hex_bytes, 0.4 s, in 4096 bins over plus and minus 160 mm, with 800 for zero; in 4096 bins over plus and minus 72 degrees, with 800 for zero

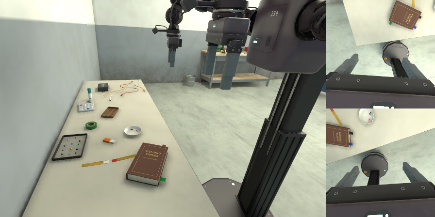R 49 153 877, 0 100 0, -5 0 100, 110. L 132 95 394, 0 100 0, -5 0 100, 110. Base. Camera 541, 2 43 90, 100 -5 0

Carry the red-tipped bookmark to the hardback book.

7FA8027FE8008008000007FA8027FD800800800000BA5846850
